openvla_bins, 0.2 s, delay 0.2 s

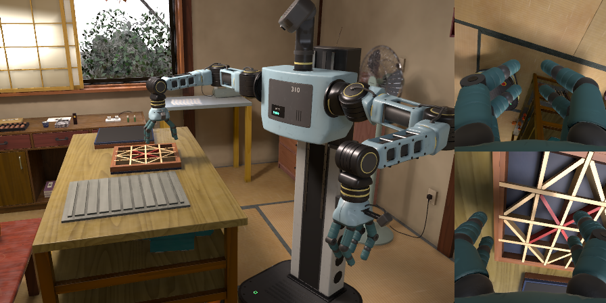R -282 -59 1713, 2 94 33, -92 15 -35, 105, tips 19 -61 131, 19 61 131, -19 60 131, -19 -61 131. L 277 227 900, 3 96 27, -86 17 -49, 24, tips 19 20 131, 19 -20 131, -19 -20 130, -19 21 131. Base. Camera 587, 0 -95 -31

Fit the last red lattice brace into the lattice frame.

137 126 132 127 100 119 241 128 128 128 128 128 128 128 128 128 128 128 128 128 128 128 128 128 128 56 128 128 128 128 128 128 128 128 128 128 128 128 128 128 128
